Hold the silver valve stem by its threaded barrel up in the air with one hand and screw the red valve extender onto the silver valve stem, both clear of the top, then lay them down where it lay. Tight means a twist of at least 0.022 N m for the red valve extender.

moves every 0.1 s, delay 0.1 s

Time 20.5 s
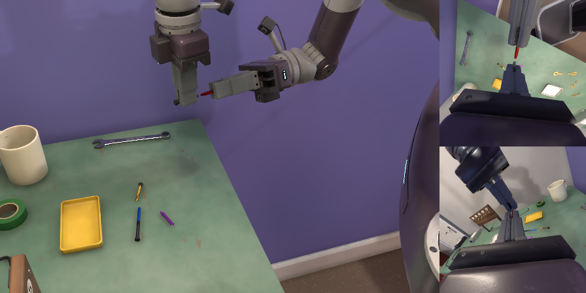C538 R496594414414500449453540579004e564531424 L487596407504600502551500414004e517501357

R497499497
R497499497
R497499497
R498499497 L501499499
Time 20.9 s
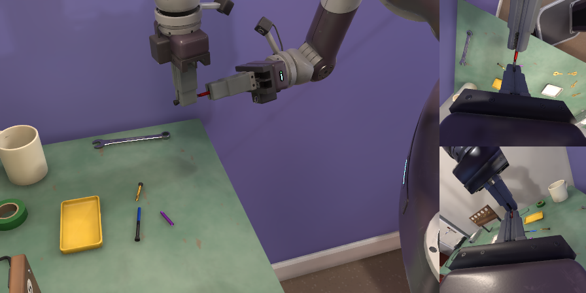C538 R495594413414500449453540579005e563531423 L487596407504600502551500414005e517501357

hold
R499499498
hold
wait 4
R499499498479500488500
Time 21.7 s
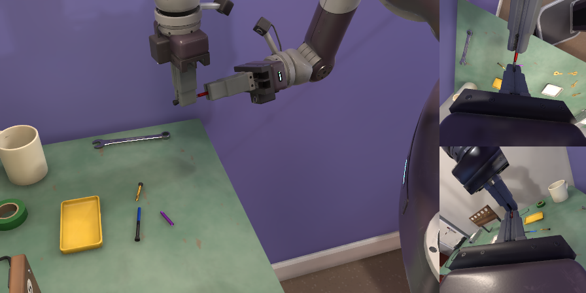C538 R494594413414500449453540579004e563531423 L486596407503600502551500414004e517501357

R499499498459500476500
R499499498452500472500
R499499498451500471500
R500499497450500471500
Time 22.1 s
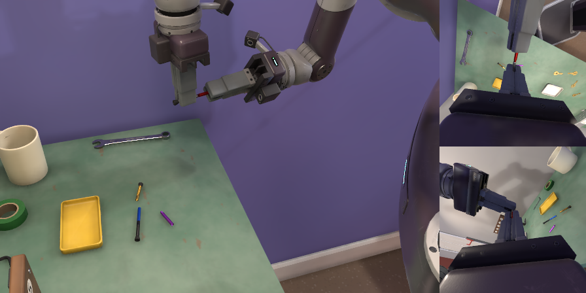C538 R494594413414500449476588541004e561530425 L486596407503600502551500414004e517501357

R500499497451500471500
R499499498451500472500
R499499498450500472500
R499499498450500471500
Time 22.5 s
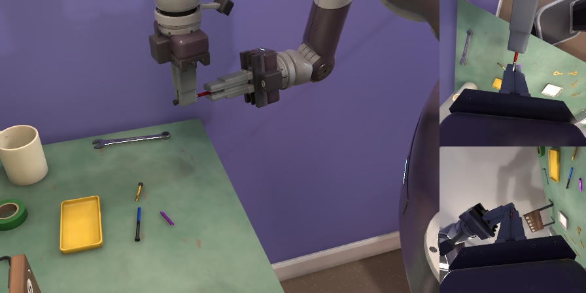C538 R494594413414500449518594469004e559529428 L486596407503600502551500414004e517501357

R499499498450500471500
R500499498451500472500
R499499498450499471500
R499499498450499471500
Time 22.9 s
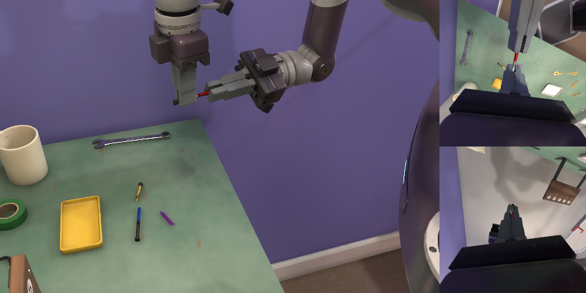C538 R494594413414500450547535419004e556528430 L486596407503600502551500414004e517501357

R499499498450500471500
R500499498450500471500
R499498498450500472500
R499499498450500472500
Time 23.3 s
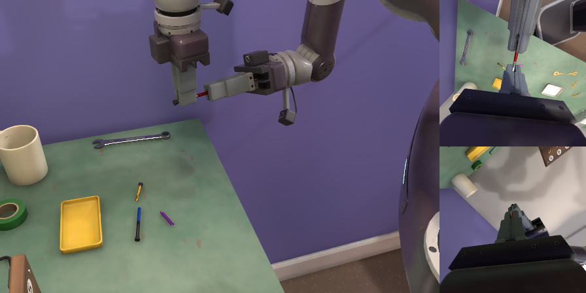C538 R495594412414500449544451425004e554527433 L486596407503600502551500414004e517501357

R499499498451500471500
R499499498451500471500
R499499498450500471500
R499499498450500472500
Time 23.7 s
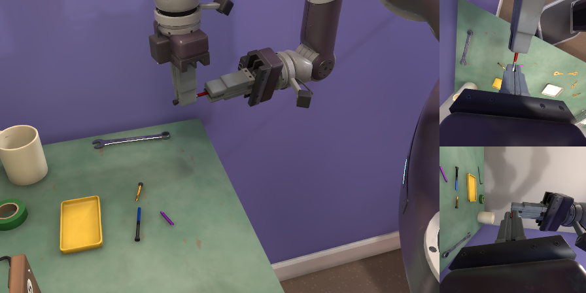C538 R494594412414500449511402482004e552527434 L486596407503600502551500414004e517501357

R499499499450500471500
R499499499451500472500
R500499499451501472500
R501499499450501471500
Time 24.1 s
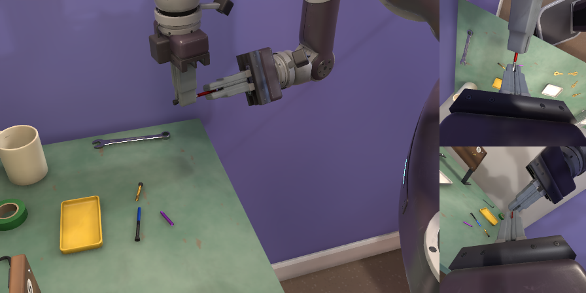C538 R494594412414500449470420552004e551527436 L486596407503600502551500414004e517501357

R503499500454500473500
R502499500471500484500
R501499500489500494500
hold
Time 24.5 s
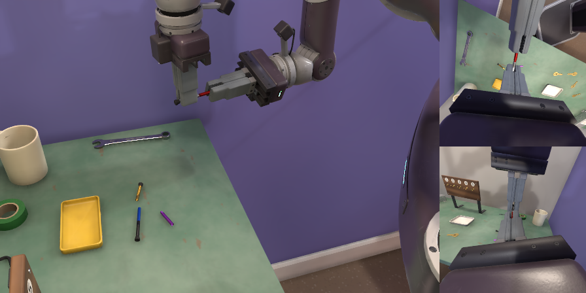C538 R495594413414499449451470582004e550527437 L487596407504600502551500414004e517501357

hold
hold
R500499499522501513510
R499499498544501525509
R500499498553500530500
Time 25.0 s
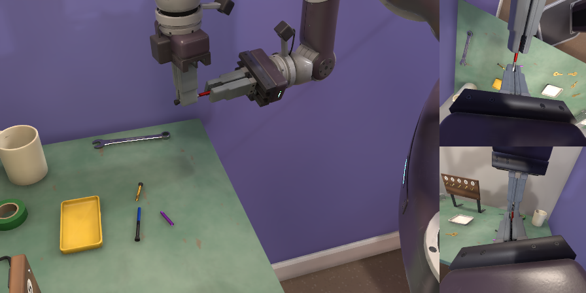C538 R495594413414500449454458578015e550527437 L487596407504600502551500414004e517501357

R500499498552500530500
R500499498552500530500
R500499499552500530500
R501499499552500530500
